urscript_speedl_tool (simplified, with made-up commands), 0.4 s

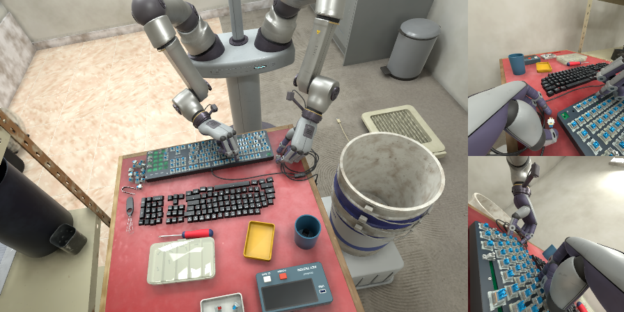R -82 761 585, 29 82 -50, 68 -54 -49, 0, tips 24 49 88, 22 52 137, 5 36 98, -11 31 89. L 72 781 596, -55 83 4, 6 -1 100, 10, tips 19 -28 137, 24 -74 138, 6 -36 98, -11 -31 88. Camera 1546, -9 79 61, 99 11 0

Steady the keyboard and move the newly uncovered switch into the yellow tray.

right: speedl(in_tool([0.000, 0.000, 0.000, 0.00, 0.00, 0.00]), a=5)
right: rq_move(255)
right: set_thumb([0.000, 0.000, 0.000])
right: set_index([0.000, 0.000, 0.000])
right: set_middle([0.000, 0.000, 0.000])
right: set_ring([0.000, 0.000, 0.000])
left: speedl(in_tool([0.000, 0.001, 0.000, -0.10, -0.03, -0.01]), a=5)
left: rq_move(232)
left: set_thumb([-0.007, -0.002, -0.002])
left: set_index([0.000, 0.000, 0.000])
left: set_middle([0.000, 0.000, 0.000])
left: set_ring([0.000, 0.000, 0.000])
